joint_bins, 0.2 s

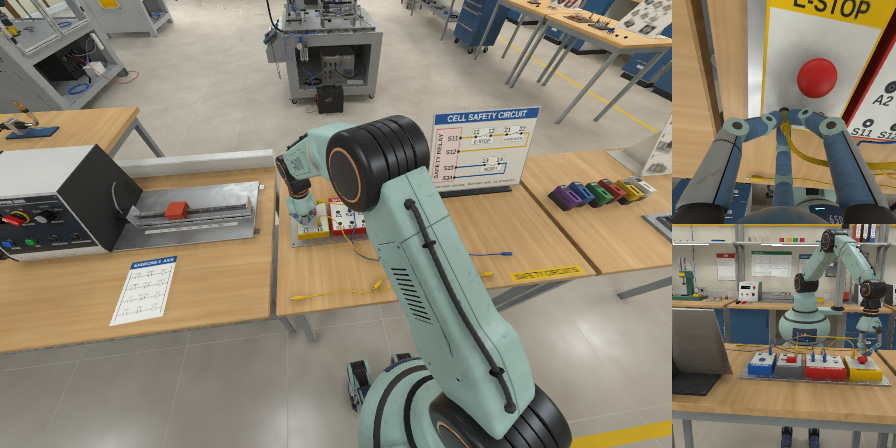R joints -24 44 80 -5 49 139, 525 242 77, 0 0 -100, -38 -93 0, 6, tips 0 -9 146, 11 6 146, -11 6 146. Torso joints 275. Base. Camera 45 200 716, 58 -8 -81, -14 -99 0

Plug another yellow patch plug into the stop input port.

128 129 128 128 127 128 16 128 126 129 130 129 130 126 129 130 128 128 128 128
